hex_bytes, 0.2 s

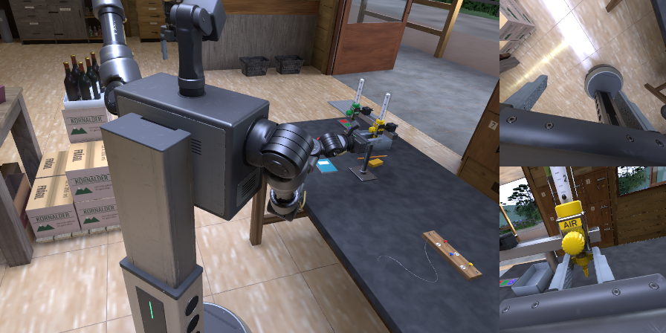R 526 586 1156, 93 -1 36, 36 0 -93, 31. L -274 386 1369, 0 100 0, 86 0 -50, 110. Base. Camera 820, 3 54 84, 100 -6 0

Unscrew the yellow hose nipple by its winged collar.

7E87FB7F96217EB7F8FD0800800800800800800000800800800
